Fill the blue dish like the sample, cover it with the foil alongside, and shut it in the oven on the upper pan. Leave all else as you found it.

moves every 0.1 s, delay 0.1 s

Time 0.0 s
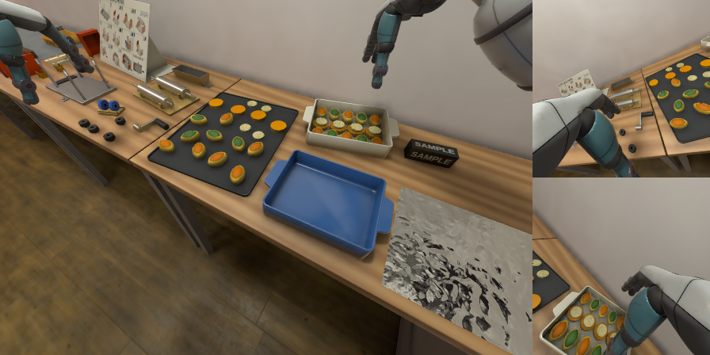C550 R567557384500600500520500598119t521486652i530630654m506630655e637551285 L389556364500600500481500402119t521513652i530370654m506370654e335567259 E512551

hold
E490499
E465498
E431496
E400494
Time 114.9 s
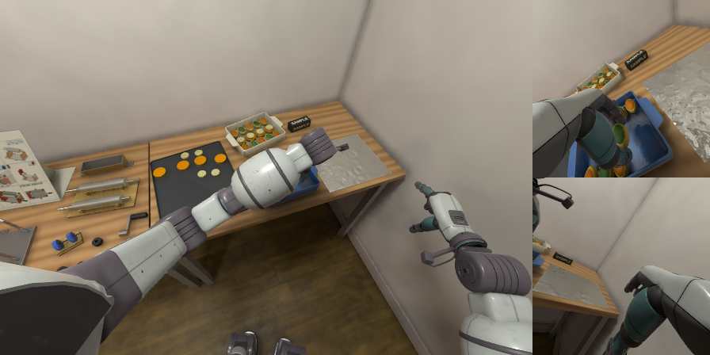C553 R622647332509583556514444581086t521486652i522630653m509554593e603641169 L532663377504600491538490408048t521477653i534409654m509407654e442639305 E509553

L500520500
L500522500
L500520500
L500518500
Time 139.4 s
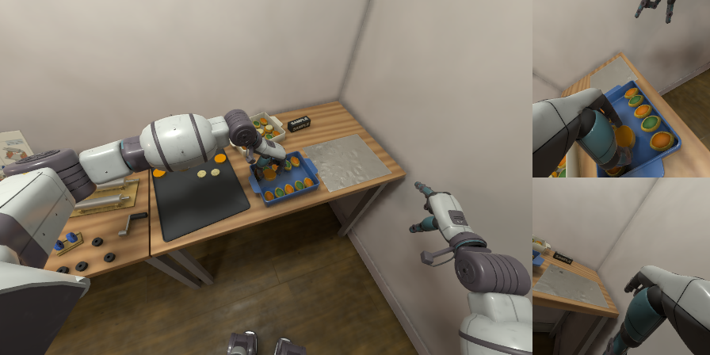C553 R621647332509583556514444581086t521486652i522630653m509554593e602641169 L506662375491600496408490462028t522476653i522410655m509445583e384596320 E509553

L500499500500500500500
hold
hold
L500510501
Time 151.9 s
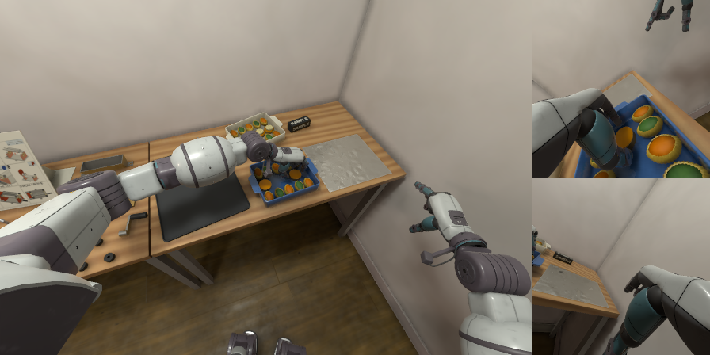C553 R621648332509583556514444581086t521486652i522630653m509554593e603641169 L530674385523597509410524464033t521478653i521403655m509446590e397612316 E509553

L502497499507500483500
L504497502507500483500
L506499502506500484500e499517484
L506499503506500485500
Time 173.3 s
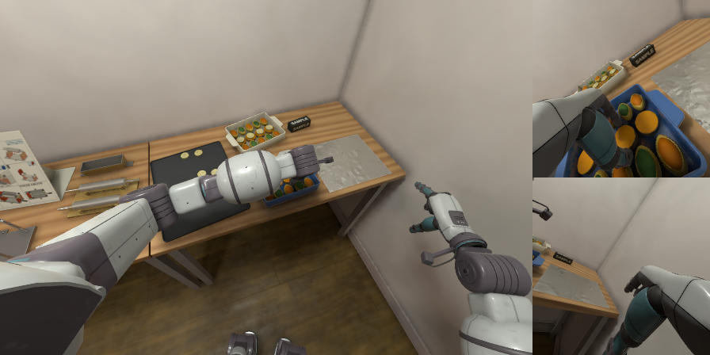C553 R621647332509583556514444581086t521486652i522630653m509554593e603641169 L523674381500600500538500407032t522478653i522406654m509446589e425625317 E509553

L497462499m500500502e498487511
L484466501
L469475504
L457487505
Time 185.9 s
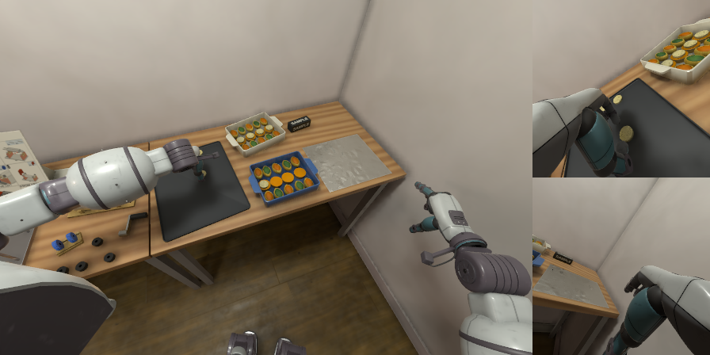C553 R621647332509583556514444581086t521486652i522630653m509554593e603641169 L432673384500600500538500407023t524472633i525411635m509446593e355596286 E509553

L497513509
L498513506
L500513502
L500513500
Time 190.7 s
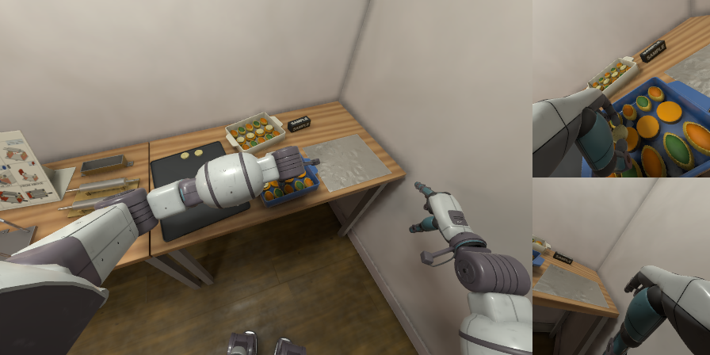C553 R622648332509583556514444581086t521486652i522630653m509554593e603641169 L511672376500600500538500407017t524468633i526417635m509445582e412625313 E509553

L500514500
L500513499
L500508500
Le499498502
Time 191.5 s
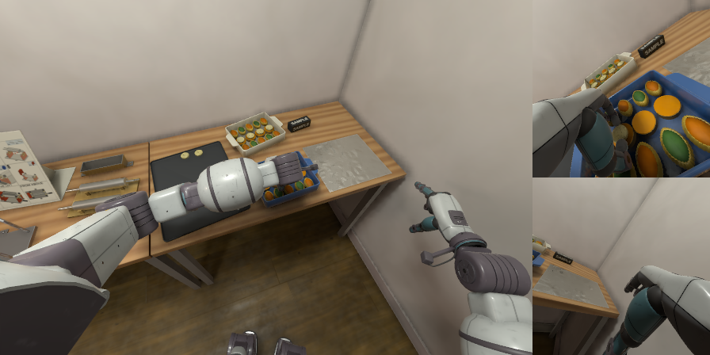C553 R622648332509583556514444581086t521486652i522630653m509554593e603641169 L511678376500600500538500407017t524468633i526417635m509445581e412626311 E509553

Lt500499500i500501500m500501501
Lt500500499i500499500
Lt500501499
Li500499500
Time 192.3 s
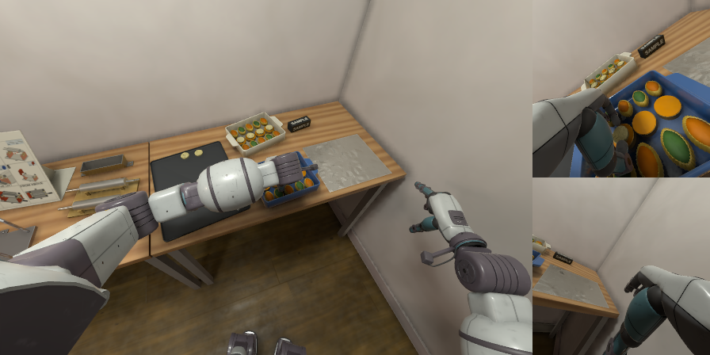C553 R622648332509583556514444581086t521486652i522630653m509554593e603641169 L511678376500600500538500407021t524471633i525413635m509445582e412626311 E509553

hold
L500498500
L500487500
L499475500t500500501m500500501
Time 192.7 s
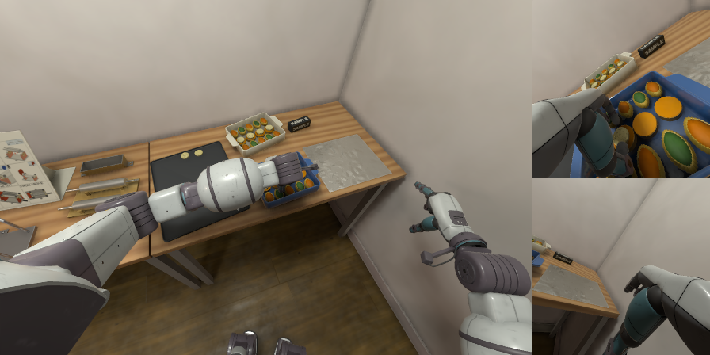C553 R622648332509583556514444581086t521486652i522630653m509554593e603641169 L511677376500600500538500407024t524473633i525412635m509445582e412626311 E509553

L494465502500502500500t500499500m500500505
L486464506500504500500m500500507e484483509
L470475514500509500500t500499500m500500507e466478504
L456490520500513500500m500500505e451475496
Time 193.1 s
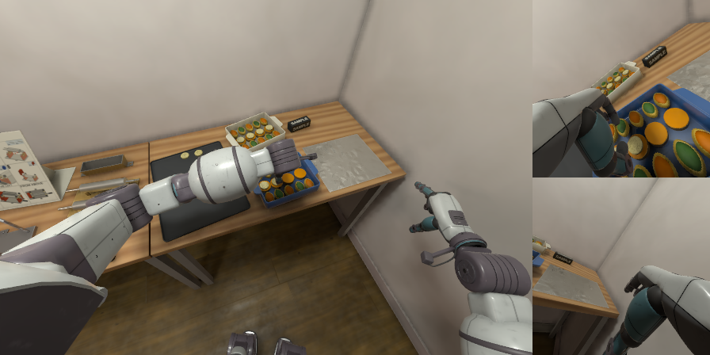C553 R621648332509583556514444581086t521486652i522630653m509554593e603641169 L507663378500600501534501406023t524472633i525412635m509446588e409622314 E509553

L448500522499515500500m500500504e443475488
L447500523500516500500e444473485
L447501522500516499500e447471483
L447501522500516499500e450470482
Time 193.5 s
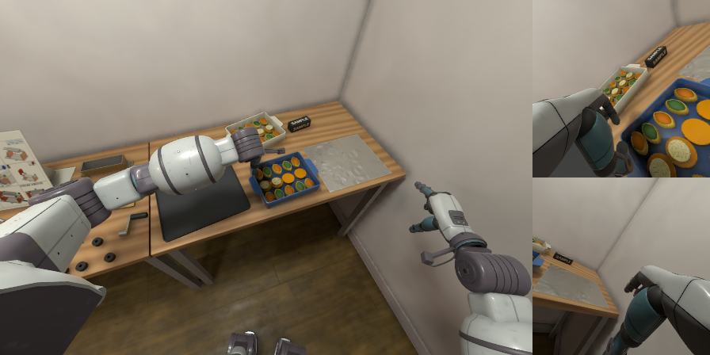C553 R622647332509583556514444581086t521486652i522630653m509554593e603641169 L486662387499600500512500401023t524472633i525412635m509446593e388612310 E509553

L447501523500516499500e455470482
L447502524500516499500e460470482
L447502524500516499500e465471483
L446501524500515499500e469471485
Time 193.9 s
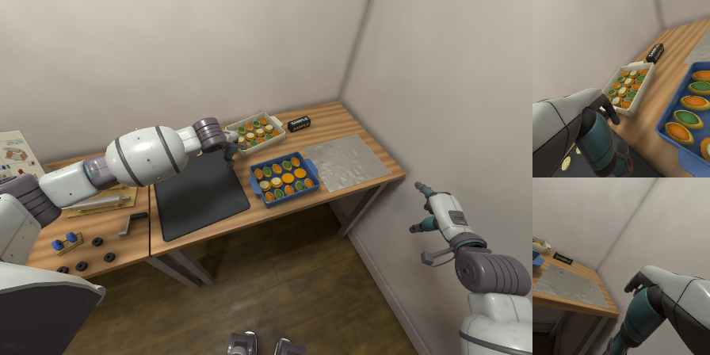C553 R622647332509583556514444581086t521486652i522630653m509554593e603641169 L464663396499600500489500401023t524472633i525412635m509446593e369599303 E509553

L447502522500515499500e473473486
L447502523500516499500e477474489
L447503524501516499500
L448508523500516500500
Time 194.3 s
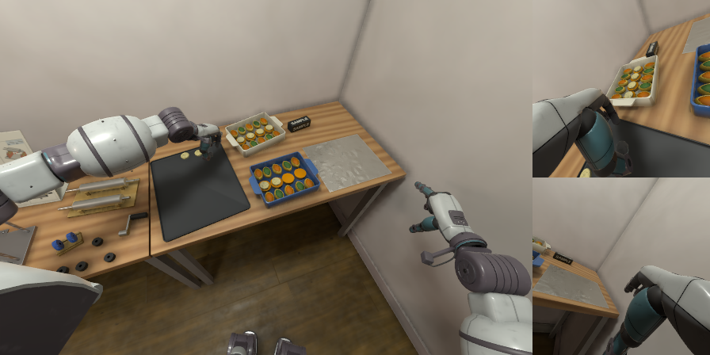C553 R621647332509583556514444581086t521486652i522630653m509554593e603641169 L442663405500600500467500406023t524472633i525412635m509446593e358588298 E509553

L451514521500516500500
L457519519500515499500
L467520515500511499500
L478515511501508500500
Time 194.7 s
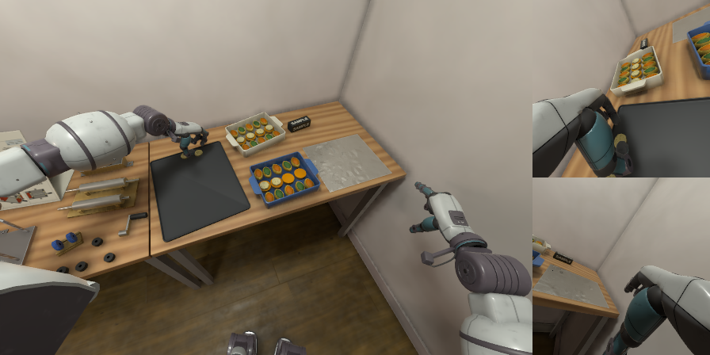C553 R622647332509583556514444581086t521486652i522630653m509554593e603641169 L423670413500600500447500415023t524472633i525412635m509446593e355583297 E509553

L490509505
L497503501
L500500499500500500500
L500500499
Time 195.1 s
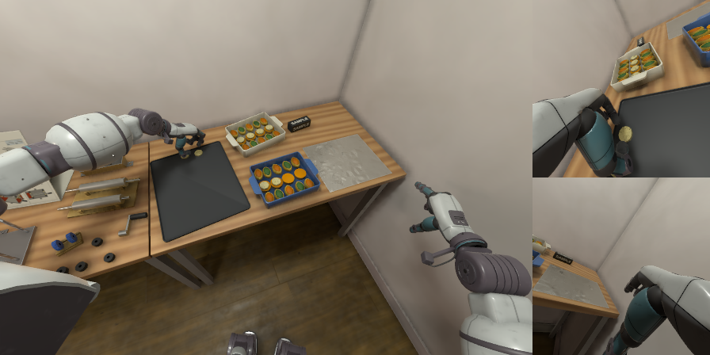C553 R621647332509583556514444581086t521486652i522630653m509554593e603641169 L419673415500600500443500418023t524472633i525412635m509446593e356585298 E509553

hold
L500501501t500502500i499498500
L502505504t500504500i499496500
L505510507
L505513506
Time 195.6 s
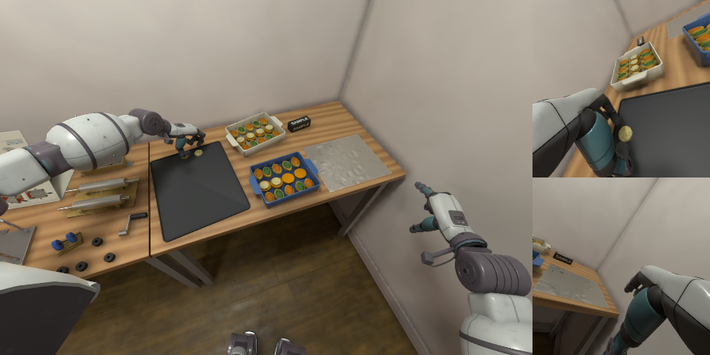C553 R622647332509583556514444581086t521486652i522630653m509554593e603641169 L419673416500600500443500418025t524474633i525410635m509446593e357585298 E509553

L502514504
L500513502
L500513500e504503503
L500512500
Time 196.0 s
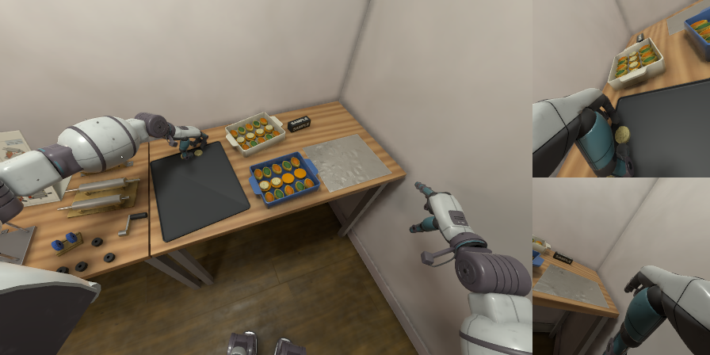C553 R621647332509583556514444581086t521486652i522630653m509554593e603641169 L420679418500600500443500418028t524476633i524408635m509446593e360588300 E509553

L500511500
L500509499
L500503500
hold
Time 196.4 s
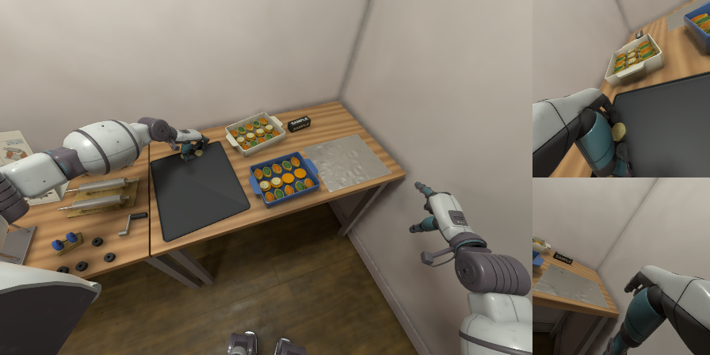C553 R621648332509583556514444581086t521486652i522630653m509554593e603641169 L420683418500600500443500418028t524476633i525409634m509446593e361590301 E509553

hold
Lt500499500i500501501
Lt500496500i500504501
Lt500495500
Lt500495500i501505500
Li501505500
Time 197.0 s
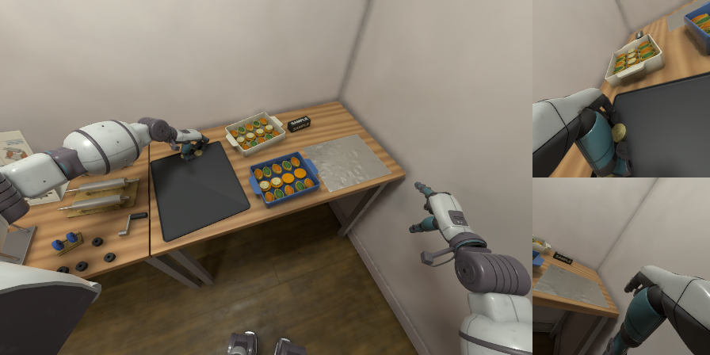C553 R621648332509583556514444581086t521486652i522630653m509554593e603641169 L420683418501600500443501418024t524472633i525411635m509446593e361590301 E509553

Lt500498500
Lt500498500i500504501
Lt500502500i500500501
Lt500500499i500501499m500500498
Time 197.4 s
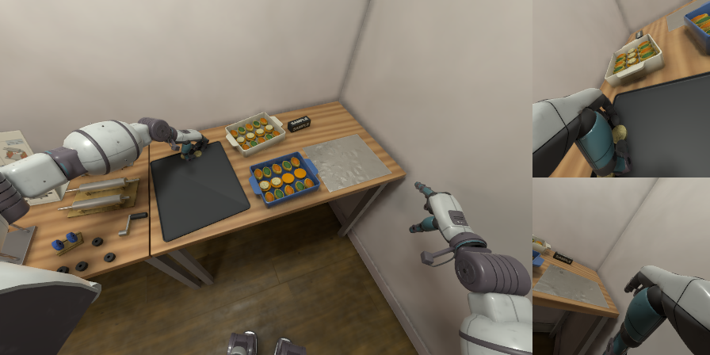C553 R621647332509583556514444581086t521486652i522630653m509554593e603641169 L420683418500600500443501418018t524469634i526416635m509446593e361590301 E509553

Lt500498499i500502499m500501496
L499500500t500497499i500503499
L499488500m500500496
L500475500t500498500i500503500m500500496
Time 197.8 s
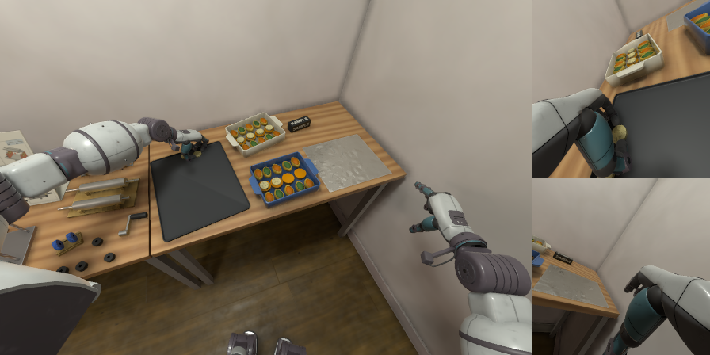C553 R621647332509583556514444581086t521486652i522630653m509554593e603641169 L420683418500600500443500418017t524469633i526417634m509447589e361590301 E509553

L503461499m500500496
L507459496500498500500t500499500m500500497
L521465492500494500500m500499498
L536476486499490500500m500499500
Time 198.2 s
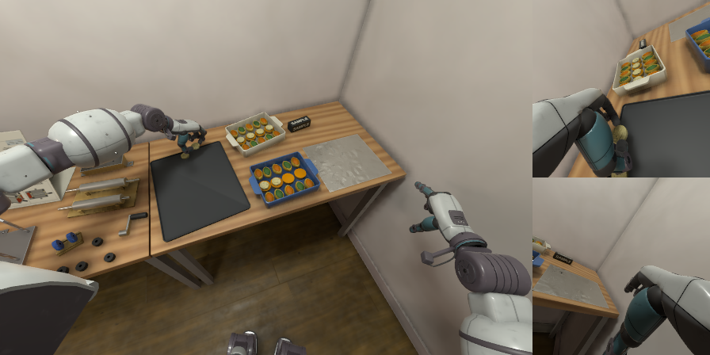C553 R622647332509583556514444581086t521486652i522630653m509554593e603641169 L422668417500600501445501417017t524469634i526417635m509446584e357584299 E509553

L548489482499487500500t500499499
L552496482500485500500e509510506
L554501480500485500500t500497499i501504499m500500499e514515508
L554500480500485500500
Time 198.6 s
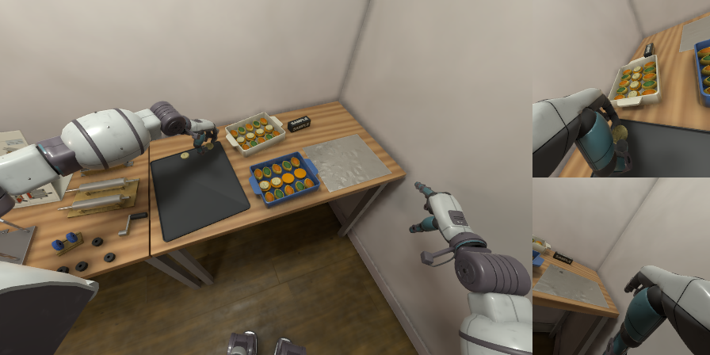C553 R622648332509583556514444581086t521486652i522630653m509554593e603641169 L442663410500600500462500408017t524469633i526417635m509445584e358585300 E509553

L554500480500485500500m500500498
L553501480500485500500m500500498
L553501480500486500500i500504499
L554500481500486500500m500500498e535525518
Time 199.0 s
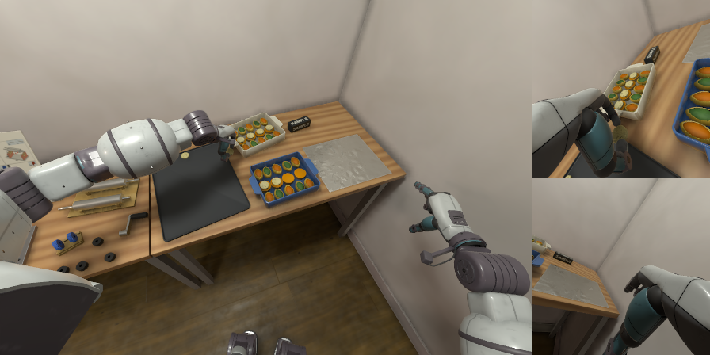C553 R622648332509583556514444581086t521486652i522630653m509554593e603641169 L464663402501600500482500402017t524468634i526417635m509445582e367595304 E509553

L554500480499485501500e539525520
L554500481499485501500e544526519
L554501480500485501500e548527517
L554501480500485501500e551526516
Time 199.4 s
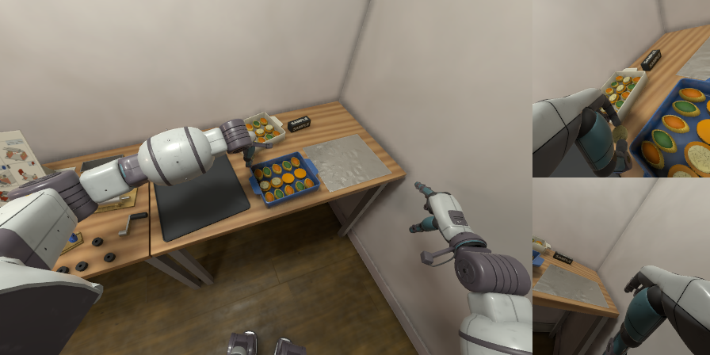C553 R622647332509583556514444581086t521486652i522630653m509554593e603641169 L487663394501600500504500400017t524468634i526417635m509445581e383606311 E509553

L554502479499486501500e555525515
L553502480499486501500e557523514
L552506481500486501500e558521510
L548511482500487501500e556520506
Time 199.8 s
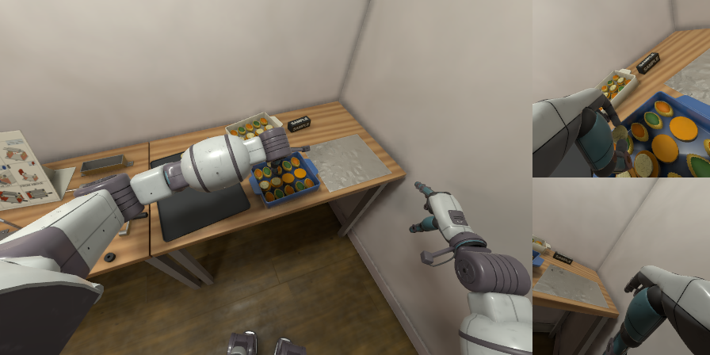C553 R622647332509583556514444581086t521486652i522630653m509554593e603641169 L509663386501600500525500403017t524468634i526417635m509445581e405616317 E509553

L537511486500489501500e545516503
L525510490499492500500e531511501
L512506495e516505500
L504502499m500500501
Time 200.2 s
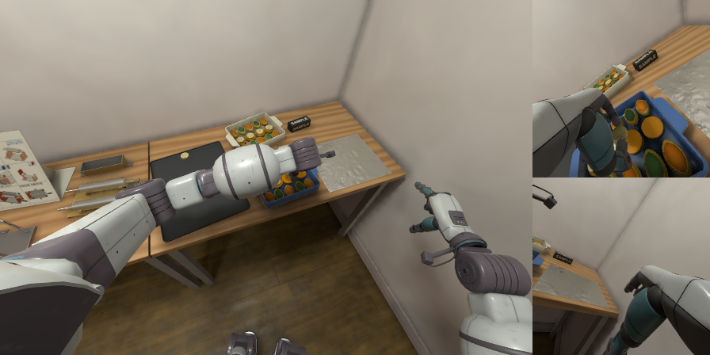C553 R621647332509583556514444581086t521486652i522630653m509554593e602641169 L523667380500600500539500408017t524468634i526417635m509445581e423623319 E509553

Lt500498499i501503499m500500502
Lm500500503
L500502500m500500503
L499508500i500503499
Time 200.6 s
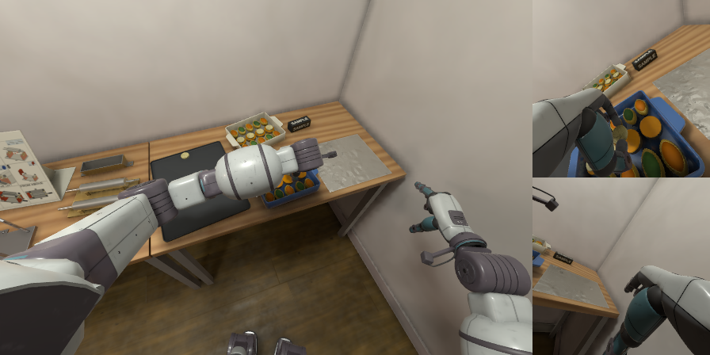C553 R622647332509583556514444581086t521486652i522630653m509554593e603641169 L523668380500600500539500408017t524468634i526417635m509445583e425623319 E509553

L499515499
L499518499
L500517500
L500515501501500500500
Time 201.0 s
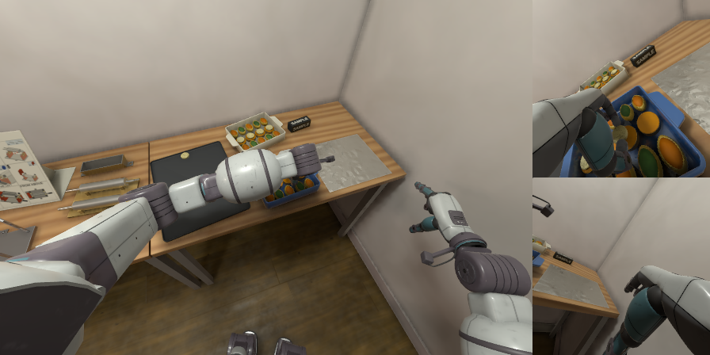C553 R622647332509583556514444581086t521486652i522630653m509554593e603641169 L523674380500600499539499408017t524468634i526417635m509445584e425625317 E509553

L500512500
L500507500
hold
hold
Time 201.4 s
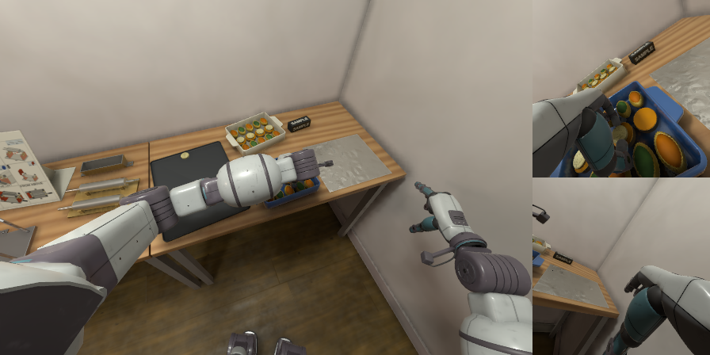C553 R622647332509583556514444581086t521486652i522630653m509554593e603641169 L523678380500600500539500408017t524468634i526417635m509445584e425627316 E509553

hold
Lt500499499i500502499
Lt501500500i500501500
Lt500501500i500499500
hold
Lt500502500i500499500
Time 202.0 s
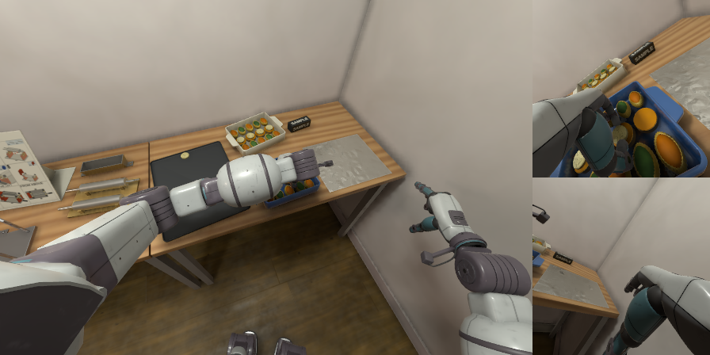C553 R622647332509583556514444581086t521486652i522630653m509554593e603641169 L523678380500600500539500408018t525469634i525416636m509445584e425627316 E509553

Lt500502500i500499500
Lt500504500i500496500
Lt500502500m500500503
Lm500500505
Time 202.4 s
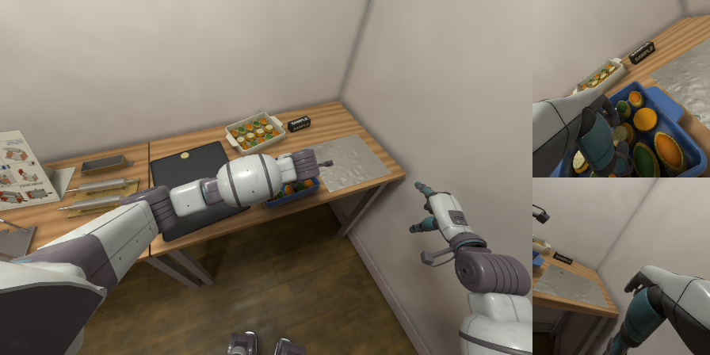C553 R622647332509583556514444581086t521486652i522630653m509554593e603641169 L523678380500600500539500408023t525472634i525413636m509445585e425627316 E509553

Lm500500506
L500494500t500499499m500500505
L500482500e499493507
L497469501500501500500e495488510
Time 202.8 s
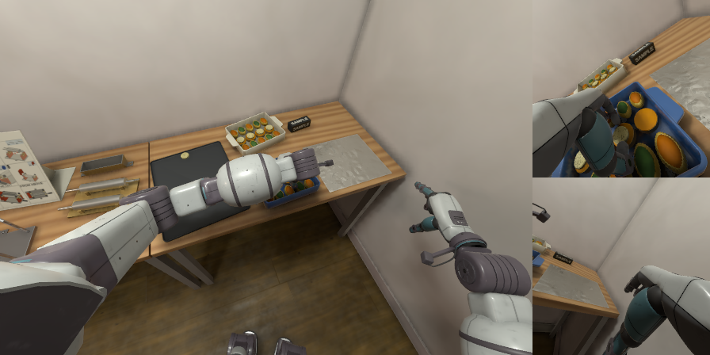C553 R621647332509583556514444581086t521486652i522630653m509554593e603641169 L523675380500600500539500408023t524472633i525412636m509446592e425626317 E509553

L491461502500503500500m500500501e489485511
L478467505499507500500e473484506
L461483510499512500500e453482499
L448495515500516500500e438479492
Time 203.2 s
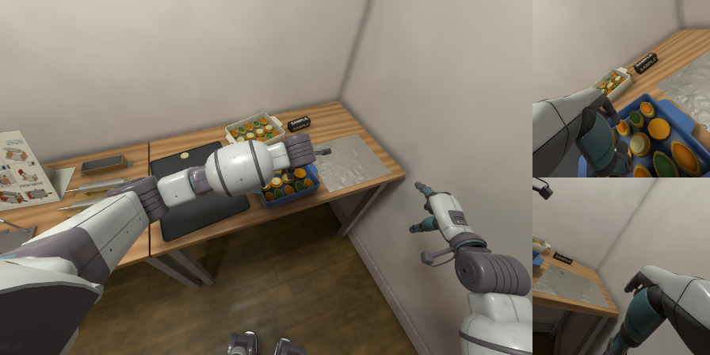C553 R621648332509583556514444581086t521486652i522630653m509554593e602641169 L517663382500600500532500405023t524472633i525412636m509446593e419621319 E509553

L443500516500518500500e434477487
L443501516500519500500e436475483
L445501515499518499500e439473481
L445501515499518499500e443471479
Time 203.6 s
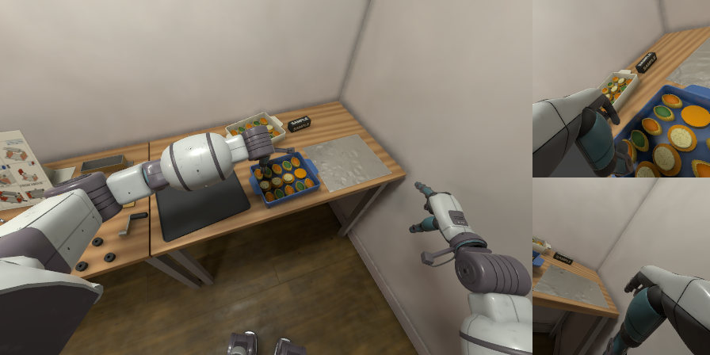C553 R622647332509583556514444581086t521486652i522630653m509554593e603641169 L494662388499600500506500400023t524472633i525412636m509446593e394611315 E509553

L444502515500518499500e447469478
L443501516500518499500e451468478
L443502516500518499500e456468479
L444502516500518499500e462468480
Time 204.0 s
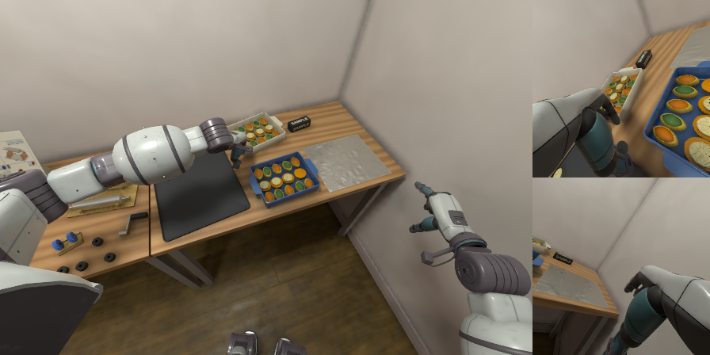C553 R622647332509583556514444581086t521486652i522630653m509554593e603641169 L468663395499600500477500403023t524472633i525412636m509446593e368596304 E509553

L444501516500518499500
L444501516500518499500
L444503515500518499500
L444502516500518500500
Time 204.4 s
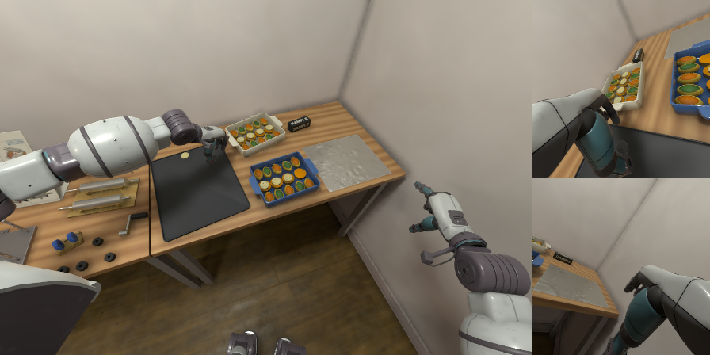C553 R622648332509583556514444581086t521486652i522630653m509554593e603641169 L445664401500600500453500412023t524472633i525412636m509446593e356584297 E509553

L444500517500518500500
L445501516500518499500
L447505515500518499500
L449509515500518500500
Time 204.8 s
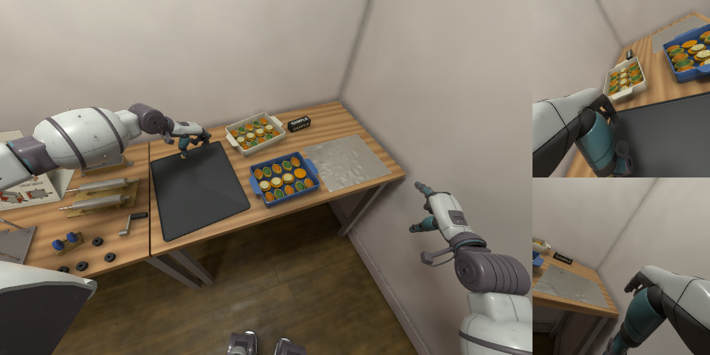C553 R622648332509583556514444581086t521486652i522630653m509554593e603641169 L422664408500600500432500427023t524472633i525412636m509446593e352578295 E509553

L453517513500518500500
L460520511500516500500e510511509
L471519508500512500500
L483512506500507500500
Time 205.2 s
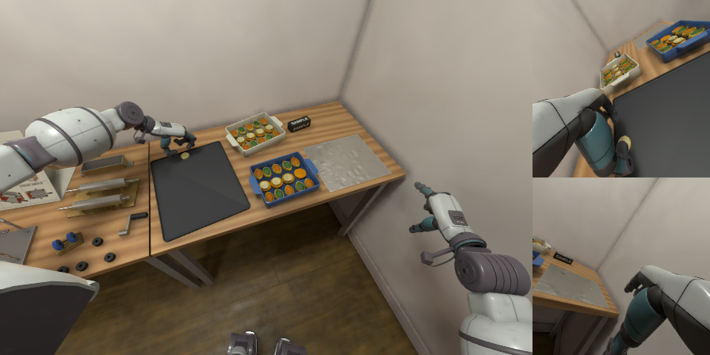C553 R622648332509583556514444582086t521486652i522630653m509554593e603641169 L406671412501600500418501443023t524472633i525412636m509446593e354582296 E509553

L492506502
L498501501500501501500
hold
hold
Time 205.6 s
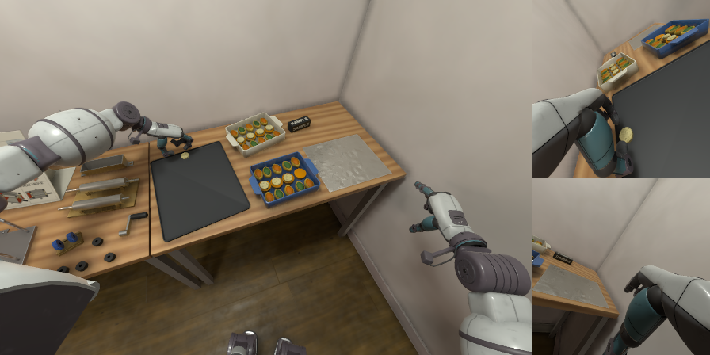C553 R622647332509583556514444581086t521486652i522630653m509554593e603641169 L403673413500600500416500446023t524472633i525412636m509446593e356584298 E509553

hold
L504504503t500501500i500499499
L507510505t500504500i499496499
L507514504
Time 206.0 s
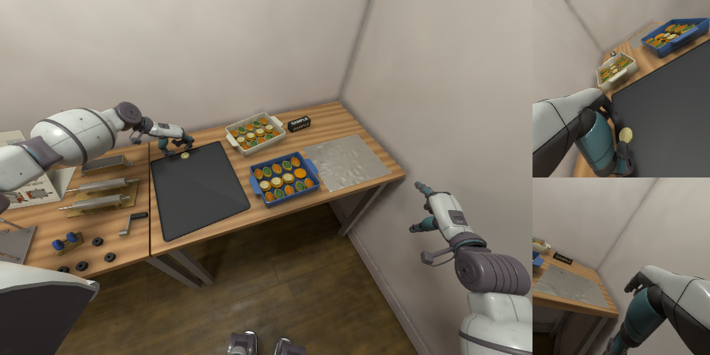C553 R622647332509583556514444581086t521486652i522630653m509554593e603641169 L404674414500600500416500446024t524472633i525411635m509446593e357584299 E509553

L504514503
L502513501
L500513500
L499513500
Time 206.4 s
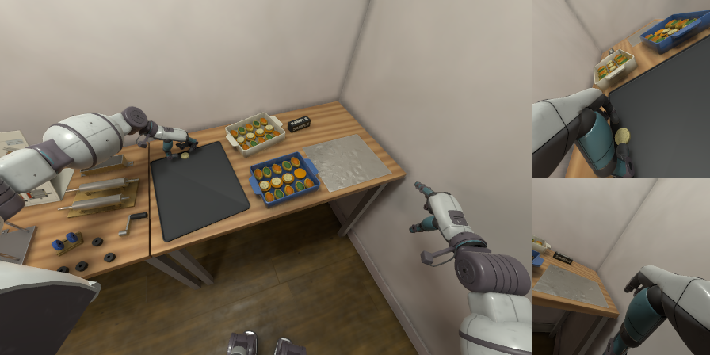C553 R622648332509583556514444581086t521486652i522630653m509554593e603641169 L405681414500600500416500446029t524476633i524408635m509446593e360588301 E509553

L500512500
L500507500
L500502500
Li500500501
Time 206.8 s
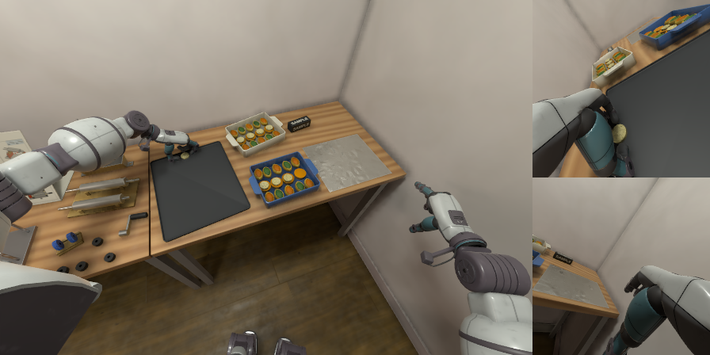C553 R622648332509583556514444581086t521486652i522630653m509554593e603641169 L406683414500600500416500446029t524476633i525408634m509446593e361590301 E509553

hold
Lt500499500i500501501
Lt500496501i501504501
Lt500495500
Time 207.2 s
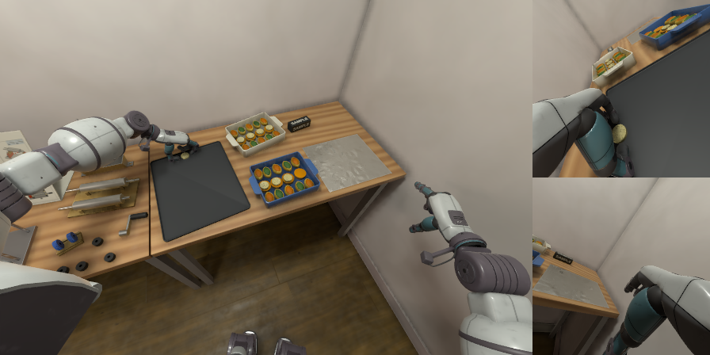C553 R622648332509583556514444581086t521486652i522630653m509554593e603641169 L406683415500600500416500446028t524475633i525409635m509446593e361590301 E509553

Lt500495500i501505500
Li500505501
Lt500498500i500505500
Lt500498500i500504501
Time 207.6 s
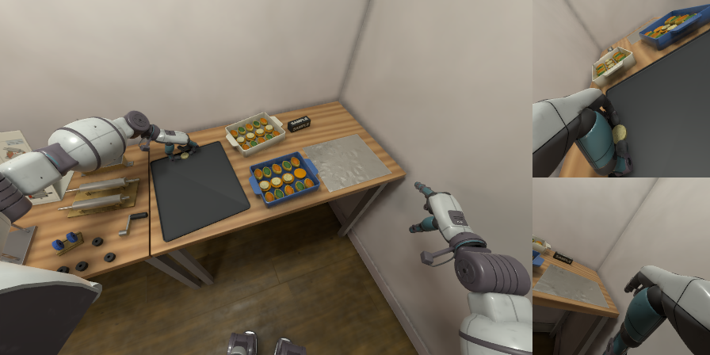C553 R622648332509583556514444581086t521486652i522630653m509554593e603641169 L406683414500600500416500446019t525470633i526415635m509446593e361590301 E509553

Lt500502500i500500501
Lt500500499i500501499m500500499
Lt500498499i500502499m500501496
L500500500
L500488500t500497500i500503500m500500496
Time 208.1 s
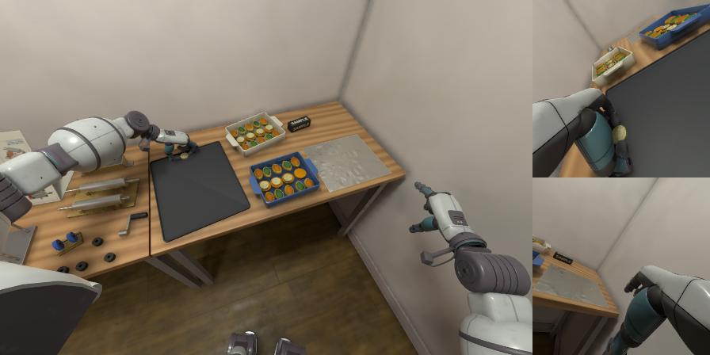C553 R622648332509583556514444581086t521486652i522630653m509554593e603641169 L406684414500600500416500446018t525470633i526417634m509446591e361590301 E509553

L500475500m500500496
L502461500500499500500m500500496e487479496
L508458497500497500500t500499499m500500497e486477495
L522465495500493500500e487480494
